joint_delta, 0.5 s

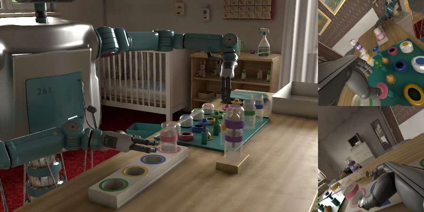R joints 44 20 -81 110 -26 -38 146, 415 144 886, 6 96 -26, 100 -6 0, 72, tips 15 3 124, 21 90 125, 4 90 125. L joints 123 97 -115 65 125 -84 -85, 352 619 939, 0 -1 -100, -63 78 0, 49, tips 15 -15 124, 21 -78 125, 4 -79 126. Torso joints 263. Base. Camera 1260 -578 1291, -71 66 -25, 68 73 -1

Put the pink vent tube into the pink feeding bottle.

R500500500500500500500499t500500500i500500500m500501500 L485479478444527503451499t500500500i500500500m500501500
